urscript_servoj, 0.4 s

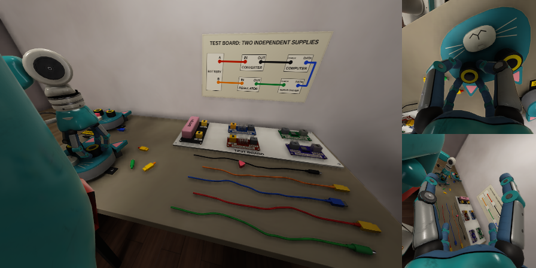R joints 37 57 -3 139 117 -53 83, 288 -112 454, 2 98 -18, 99 -4 -11, 126, tips 0 -73 123, 72 0 123, 0 72 123, -72 0 123. L joints -42 44 31 133 58 -98 -32, 133 511 68, 0 -1 -100, -84 55 -1, 39, tips 0 26 123, 27 0 123, 0 -27 124, -26 0 123. Torso joints 542. Base. Head 46 31. Camera 138 64 309, 60 61 -52, 72 -70 0
servoj([0.6375, 0.9888, -0.0589, 2.4232, 2.0467, -0.9206, 1.4409]) # right
rq_move(0) # right
set_thumb([0.000, -0.073, 0.123]) # right
set_index([0.072, 0.000, 0.123]) # right
set_middle([0.000, 0.072, 0.123]) # right
set_ring([-0.072, 0.000, 0.123]) # right
servoj([-0.7321, 0.7706, 0.5379, 2.3173, 1.0048, -1.7182, -0.5597]) # left
rq_move(175) # left
set_thumb([0.000, 0.026, 0.123]) # left
set_index([0.027, 0.000, 0.123]) # left
set_middle([0.000, -0.027, 0.124]) # left
set_ring([-0.026, 0.000, 0.123]) # left
set_torso([0.542])
set_base([0.000, 0.000, 0.0000])
set_head([0.7987, 0.5464])

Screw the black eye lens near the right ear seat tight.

servoj([0.6344, 0.9877, -0.0594, 2.4244, 2.0454, -0.9203, 1.4389]) # right
servoj([-0.7706, 0.8295, 0.5165, 2.3156, 1.0312, -1.6528, -0.4382]) # left
rq_move(218) # left
set_thumb([0.000, 0.020, 0.122]) # left
set_index([0.017, 0.000, 0.121]) # left
set_middle([0.000, -0.018, 0.121]) # left
set_ring([-0.019, 0.000, 0.121]) # left
set_head([0.8007, 0.5463])
